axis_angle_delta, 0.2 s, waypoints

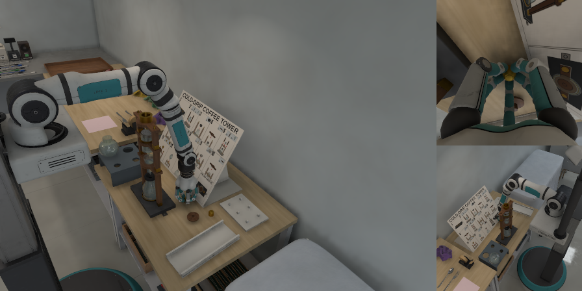R 568 -16 22, 0 0 -100, 22 -98 0, 19, tips 0 -18 145, 17 -6 145, 10 14 145, -10 14 145, -17 -5 145. Base. Camera 20 -925 1012, 52 66 -54, 81 -59 6

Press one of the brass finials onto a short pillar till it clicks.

position: 0.0 0.0 1.9; rotation: -0.38 -0.59 -0.71 0.5; gripper: 0.4; thumb: 0.0 1.9 -1.2; index: -2.6 0.9 -1.9; middle: -1.7 -2.3 -2.0; ring: 1.8 -2.4 -2.1; little: 2.6 0.9 -1.9
base: 0.0 -0.1 0.0
